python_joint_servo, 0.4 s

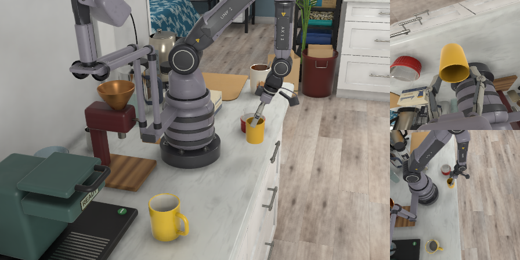R joints -10 40 139 7 22 2, 210 46 131, -37 -2 -93, 2 -100 1, 57. Camera 451 -1235 776, -29 84 -46, 95 31 -4
arm.servo_j([-0.172, 0.698, 2.431, 0.121, 0.389, 0.030])
arm.gripper.move(0.057)

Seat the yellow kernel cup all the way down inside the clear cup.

arm.servo_j([-0.488, 0.577, 2.396, 0.324, 0.535, 0.134])
arm.gripper.move(0.048)
